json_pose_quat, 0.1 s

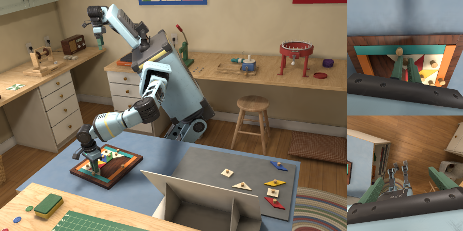R 391 -185 447, 0 0 -100, 0 -100 0, 110. L 432 555 36, -1 -1 -100, 60 -80 0, 13. Base. Camera 110 1813 971, -6 -87 -48, -99 11 -8
{"right": {"position": [0.391, -0.185, 0.447], "rotation": [0.000, 1.000, 0.000, 0.000], "gripper": 0.110}, "left": {"position": [0.432, 0.555, 0.036], "rotation": [0.001, 0.949, 0.316, -0.004], "gripper": 0.013}, "base": [0.000, 0.000, 0.000]}

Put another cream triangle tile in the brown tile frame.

{"right": {"position": [0.390, -0.185, 0.448]}, "left": {"position": [0.432, 0.556, 0.036], "gripper": 0.028}}
